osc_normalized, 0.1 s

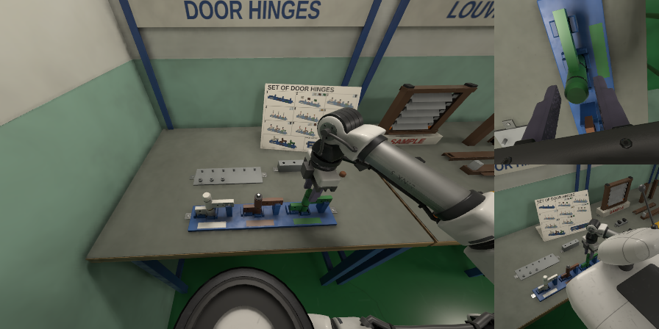R 544 -206 118, 1 -1 -100, -100 0 -1, 37. Base. Camera 252 -4 520, 72 -3 -69, -4 -100 0

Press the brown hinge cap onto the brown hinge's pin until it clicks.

[0.000, 0.000, 0.026, 0.000, 0.000, 0.000, 0.32, 0.000, 0.000, 0.000]
